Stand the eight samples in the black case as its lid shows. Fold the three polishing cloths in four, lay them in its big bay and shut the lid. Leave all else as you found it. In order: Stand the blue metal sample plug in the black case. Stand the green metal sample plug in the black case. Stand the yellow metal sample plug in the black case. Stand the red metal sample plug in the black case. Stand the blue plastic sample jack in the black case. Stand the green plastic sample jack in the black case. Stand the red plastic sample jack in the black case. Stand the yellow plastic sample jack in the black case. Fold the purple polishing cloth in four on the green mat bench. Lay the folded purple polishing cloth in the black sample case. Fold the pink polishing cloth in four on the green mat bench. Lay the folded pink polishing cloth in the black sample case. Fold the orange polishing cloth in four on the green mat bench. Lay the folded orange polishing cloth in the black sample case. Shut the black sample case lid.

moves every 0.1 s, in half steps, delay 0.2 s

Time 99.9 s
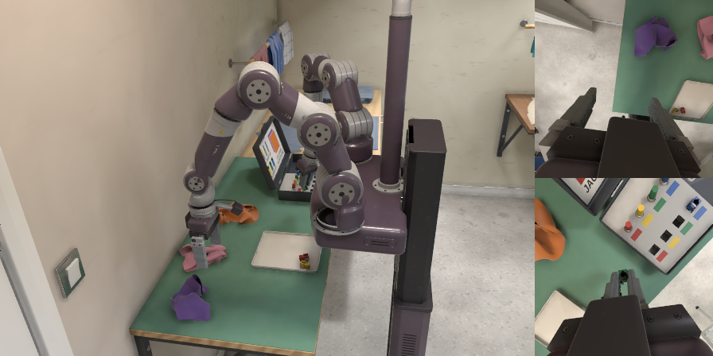C528 R523735667481594528583500555016e536612649 L450693501500600501524499597094e491580500

R514498537517530506500
R516496536519530506500
R516496536521532506500
R518498536521532504500
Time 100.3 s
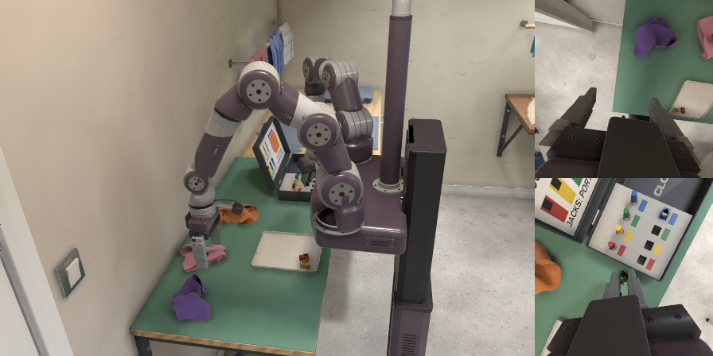C528 R526735675483589543594501535016e536615649 L450693501500600501524499597094e491580500

R516498536520530502500
R518498536520530502500
R518498534520532502500
R520498534520532500500
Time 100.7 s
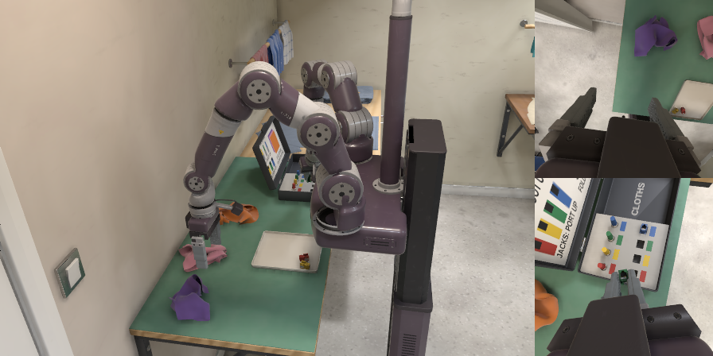C528 R529734683492581558599500513016e534619650 L450693501500600501524499597094e491580500

R520500536520530498500
R521508540520528498500
R521518544518526496500
R517532544512520497500
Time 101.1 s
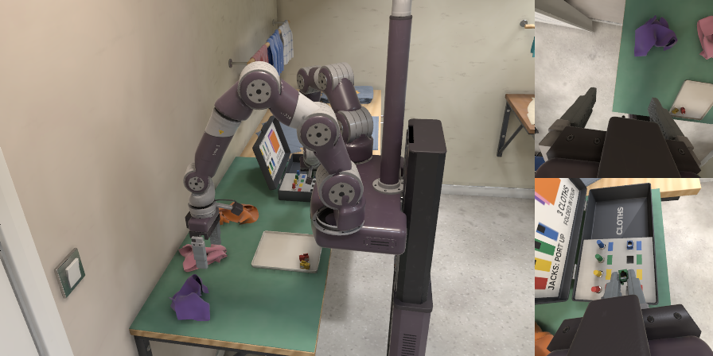C528 R533735692506572569600500491016e530626650 L450693501500600501524499597094e491580500

R513544543506510499500
R510544535502504500500
R507532525
R503516510
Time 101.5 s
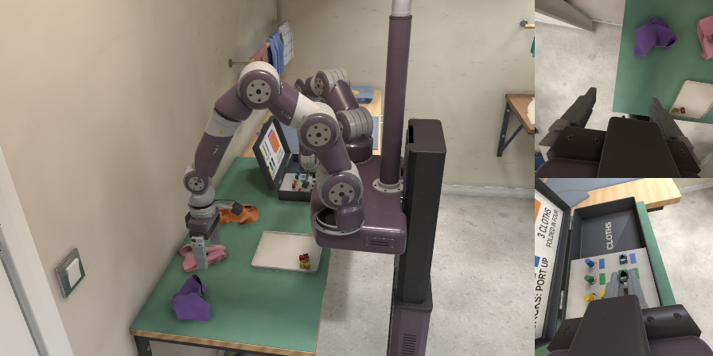C528 R537742701516567573598500479016e530636654 L450693501500600501524499597094e491580500

hold
R500498498
hold
hold
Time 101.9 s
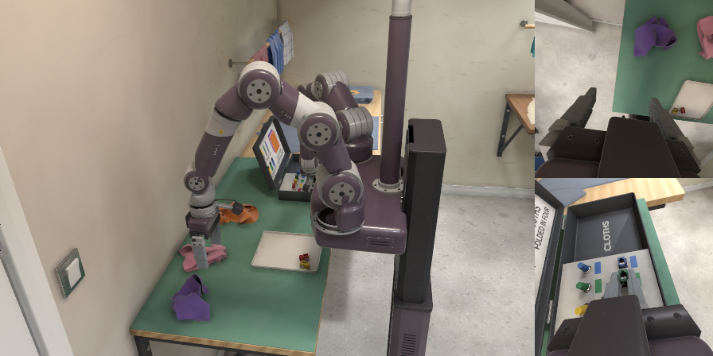C528 R537746704516567572598500479016e531639655 L450693501500600501524499597094e491580500

hold
hold
R502496496
hold
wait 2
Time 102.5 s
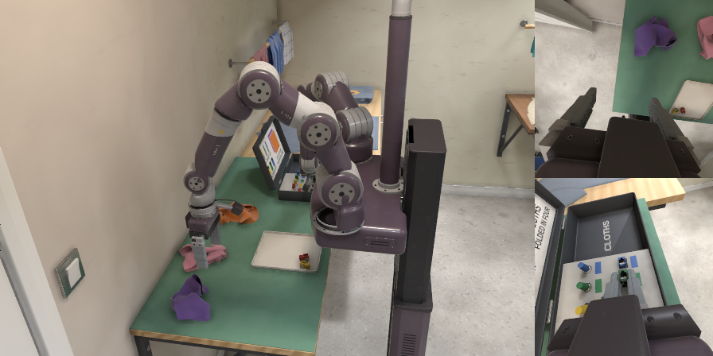C528 R537746703516567572598500479016e531639655 L450693501500600501524499597094e491580500

R500500498
R500502496
hold
hold
hold
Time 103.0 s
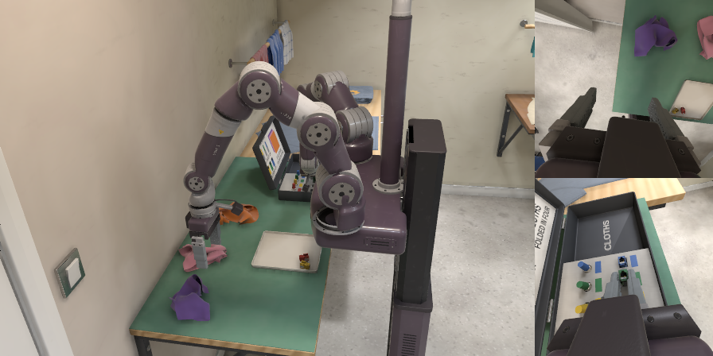C528 R537746703516567572598500479016e530639655 L450693501500600501524499597094e491580500

R502498498
R500500496
R500504496
R502506498
R502508498
R502508498
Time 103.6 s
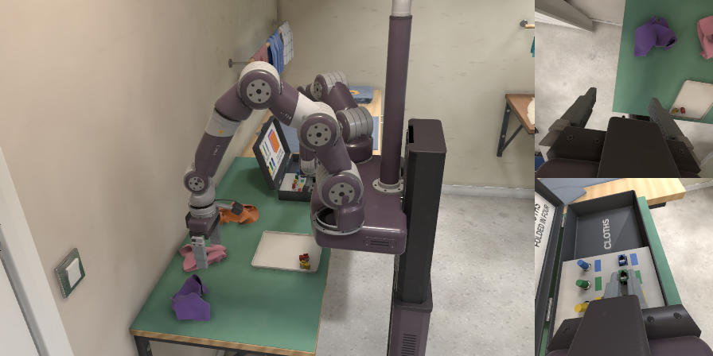C528 R537747703516567572598500479016e530640655 L450693501500600501524499597094e491580500

hold
hold
hold
R502498498500498500514
hold
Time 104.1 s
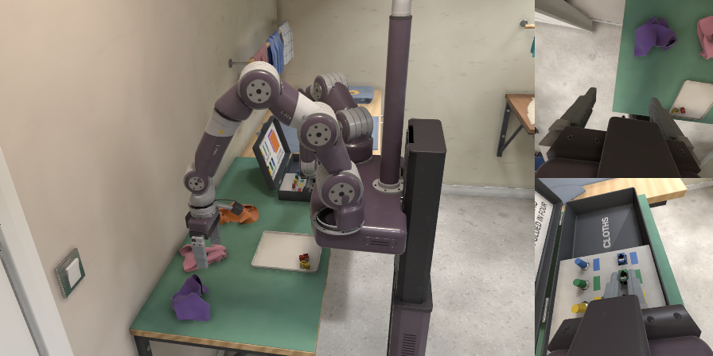C528 R537748703516567572598500479016e530641655 L450693501500600501524499597094e491580500

hold
hold
hold
hold
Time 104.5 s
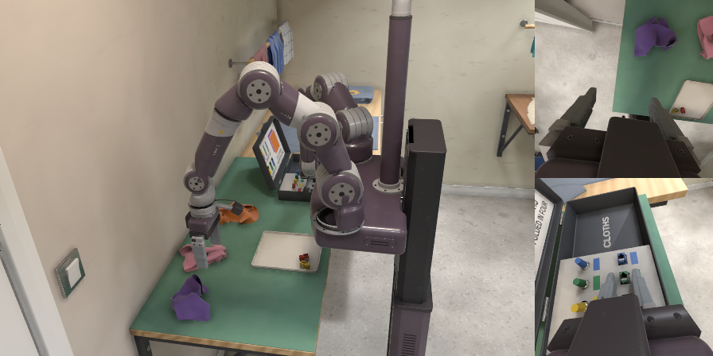C528 R537749703515567572598500480030e530641655 L450693501500600501524499597094e491580500

R498474486500500502497
R494450470498500502494
R486436451492494501500
R478436436486488502500
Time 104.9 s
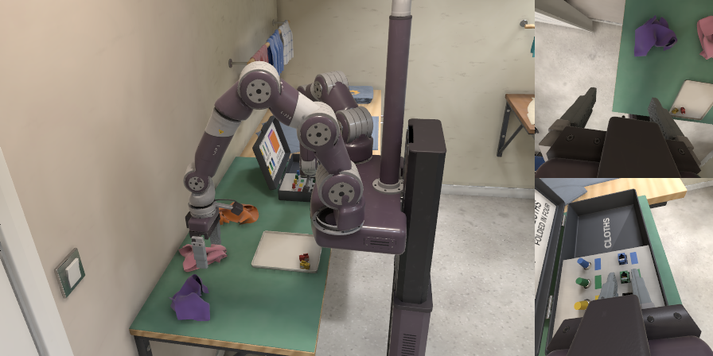C528 R536744700515568572598500480024e530636653 L450693501500600501524499597094e491580500

R472454431480482502500
R470478433474478503500
R470492437470476502500
R471496439470474502500
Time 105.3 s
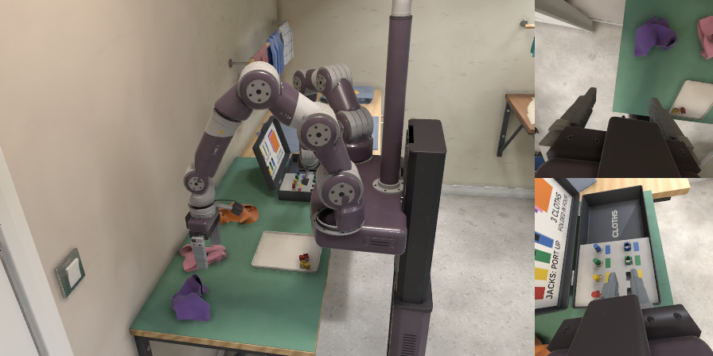C528 R530734687506577564600500491024e528622648 L450693501500600501524499597094e491580500

R471498439472474499500
R472498437472474499500
R474496437471472497500
R476496434471472495500
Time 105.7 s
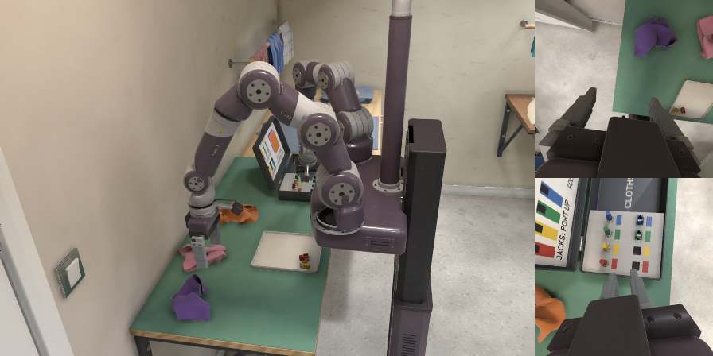C528 R524734675496588548600499510024e528614645 L450693501500600501524499597094e491580500

R478498434471472495500
R478498434471474493500
R480498436473472493500
R482498434473472491500
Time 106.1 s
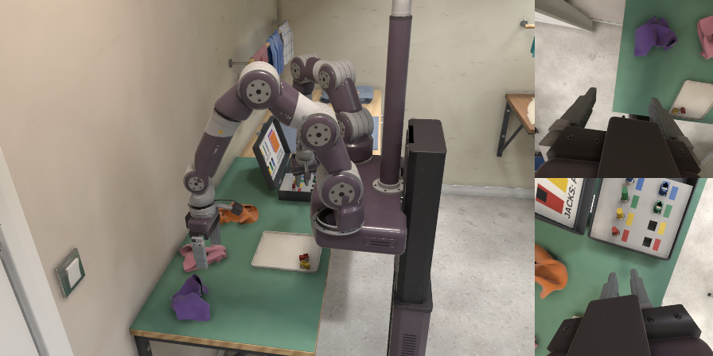C528 R519734661493596528596499529024e526610642 L450693501500600501524499597094e491580500

R482498434475472491500
R484496433475472489500
R486498433477470489500
R488498435476470487500
